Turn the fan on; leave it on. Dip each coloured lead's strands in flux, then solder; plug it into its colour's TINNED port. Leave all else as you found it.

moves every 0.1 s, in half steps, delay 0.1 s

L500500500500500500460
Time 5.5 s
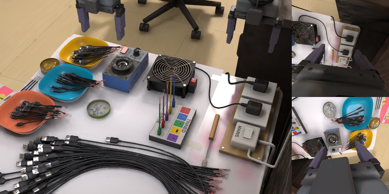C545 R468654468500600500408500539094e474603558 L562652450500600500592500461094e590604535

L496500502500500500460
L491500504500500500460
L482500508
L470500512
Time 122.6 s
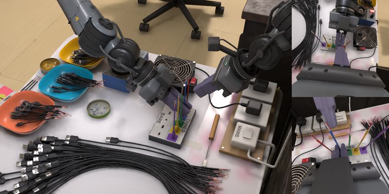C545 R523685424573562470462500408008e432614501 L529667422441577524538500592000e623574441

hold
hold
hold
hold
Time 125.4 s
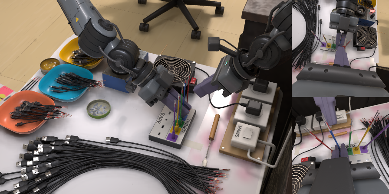C545 R523686424573562470462500408008e432614502 L528667422441577524538500592000e623574441

hold
hold
hold
R500510500
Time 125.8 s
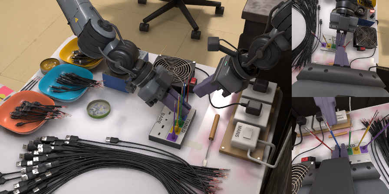C545 R522686424573561470462500408008e432614501 L528667422441577524538500592000e623574441

R500504500
R500498500
R500494500
hold
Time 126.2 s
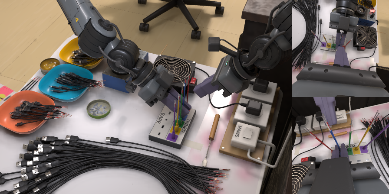C545 R523686424573562470462500408008e432614502 L529667422441577524538500592000e623574441

hold
hold
R500504500
R500508500
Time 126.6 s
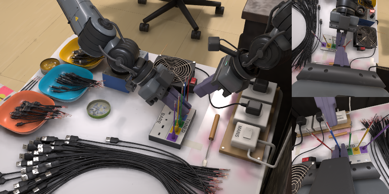C545 R523685424573562470462500408008e431614502 L529667422441577524538500592000e623574441

R501510502
R501510502
R501516502
hold
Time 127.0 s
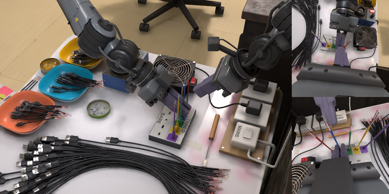C545 R522686424573561470462500408008e432614502 L528667422441577524538500592000e623574441

hold
R501510502
R501504502
R501498502
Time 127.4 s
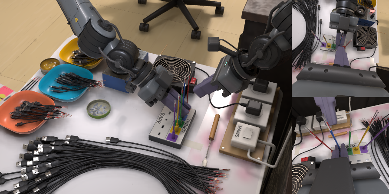C545 R522686424573561470462500408008e432614502 L528667422441577524538500592000e623574441

R501494502
R502494499
hold
R502500499
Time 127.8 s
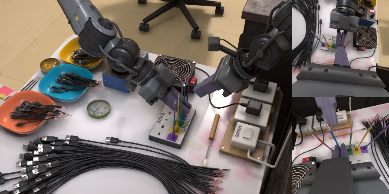C545 R523686424573562470462500408008e431614502 L529667423441577524538500592000e623574441

R502504499
R500508500
R500510500
R499512503
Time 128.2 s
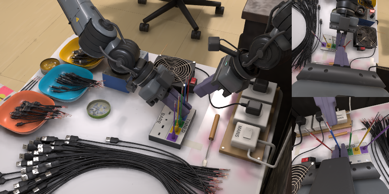C545 R523686424573562470462500408008e432614502 L529667422441577524538500592000e623574441

R499512503
hold
hold
R498514501
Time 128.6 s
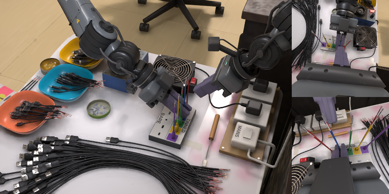C545 R523687424573561470462500408008e433614502 L529667422441577524538500592000e623574441

R500522500
R500522500
R500518500
hold
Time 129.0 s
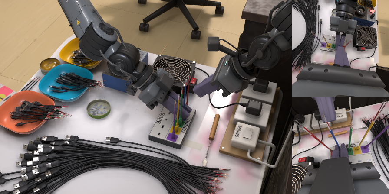C545 R523689424573561470462500408008e433614501 L528667423441577525538500592000e623574441

hold
R500514500
R500508500
R500504500
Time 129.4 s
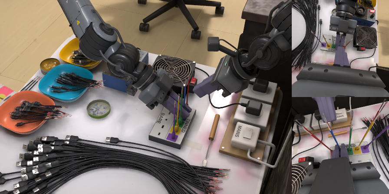C545 R523689424573561470462500407008e433615501 L528667423441577524538500592000e623574441

R500500500
hold
hold
R500498500500500500510
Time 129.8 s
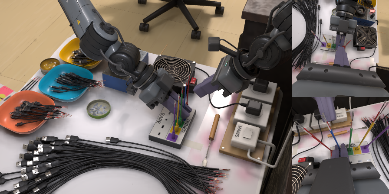C545 R523689424573562470462500408008e433615501 L529667422441577524538500592000e623574441

R500498500500500500508
hold
R498500501
R496500502 L502500499500500500540
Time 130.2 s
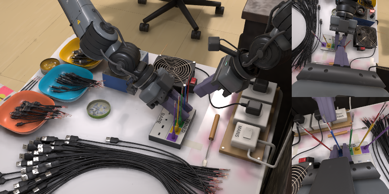C545 R523688424573562470462500408018e433615501 L529667422441577524538500592000e623574441

R487492505 L508490492500500500540
R472482512500500500540 L515478485500500500540
R452468520500500500540 L521468478500500500540
R436458524500500500540e432476530 L525466477500502500540
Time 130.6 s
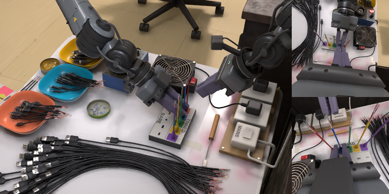C545 R520686425573562470462500408016e430614503 L530665421441577524538500592010e624573441

R427448522500500500540 L521468478500502500532
R424440514500500500540 L518474482
R426434505501500497533 L511486489
R432434498
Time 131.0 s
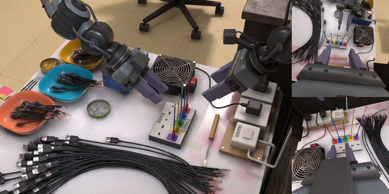C545 R504675430572562469461500408038e414608510 L535658416441577525539500592056e627568441

R446448494500500500500
R465466495
R486484497
R497496499
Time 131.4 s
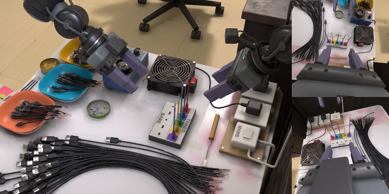C545 R492664429572562469461500408057e405601513 L535657415441577525539500592056e627568441

hold
hold
hold
hold
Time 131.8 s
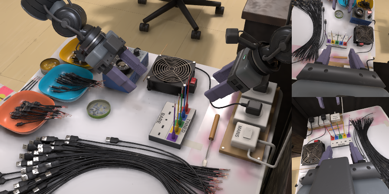C545 R492663429573562469461500408057e405601513 L536657416441577525539500592056e627568441

hold
hold
hold
hold
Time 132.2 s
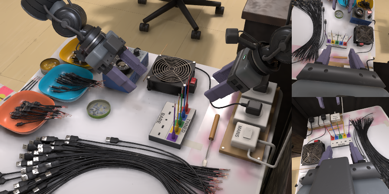C545 R492663429573562469461500408057e405601513 L536657416441577525539500592056e627568441

hold
hold
hold
hold
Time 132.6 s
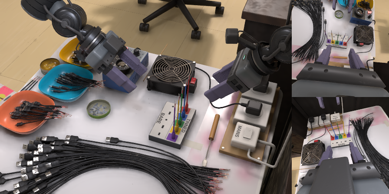C545 R492663429573562469461500408057e405601513 L536657416441577525539500592056e627568441

hold
hold
hold
hold
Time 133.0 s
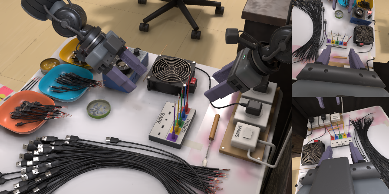C545 R492663429573562469461500408057e405601513 L536657416441577525539500592056e627568441

hold
hold
hold
hold
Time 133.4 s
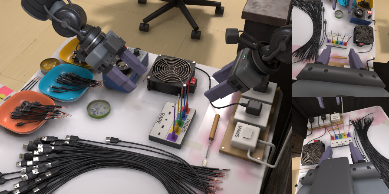C545 R492663429573562469461500408057e405601513 L536657416441577525539500592056e627568441

hold
hold
hold
hold
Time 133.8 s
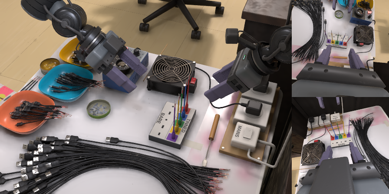C545 R492663429573562469461500408057e405601513 L536657416441577525539500592056e627568441

hold
hold
hold
hold
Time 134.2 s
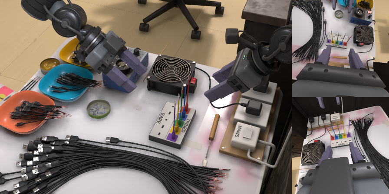C545 R492663429573562469461500408057e405601513 L536657416441577525539500592056e627568441

hold
hold
hold
hold
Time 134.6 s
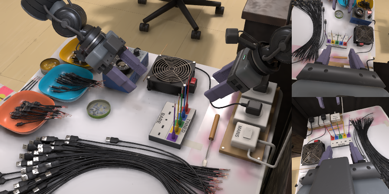C545 R492663429573562469461500408057e405601513 L536657416441577525539500592056e627568441

hold
hold
hold
hold
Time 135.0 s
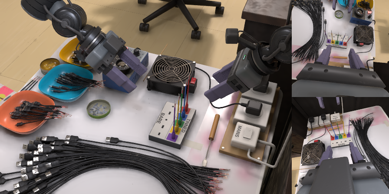C545 R492663429573562469461500408057e405601513 L536657416441577525539500592056e627568441

hold
hold
hold
hold
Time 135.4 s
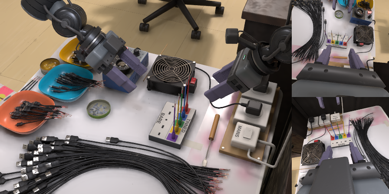C545 R492663429573562469461500408057e405601513 L536657416441577525539500592056e627568441

done
